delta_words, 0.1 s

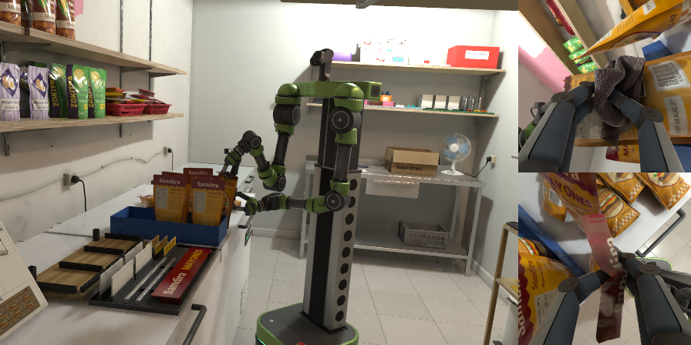R -142 381 2005, -29 90 31, 73 0 68, 0, tips 0 13 133, 12 18 152, -12 17 152. L -117 486 2024, -95 -32 -2, -26 80 -53, 0, tips 0 10 144, 12 -8 148, -12 -6 147. Base. Camera 1477, 1 17 99, 100 -6 0

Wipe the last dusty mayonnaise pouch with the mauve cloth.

R right 1 up 2 tipaway 0t500501504i500470486m500470486 L left 13 away 10 ccw 2 close 1t500479489i500521489m500519491 B500500500
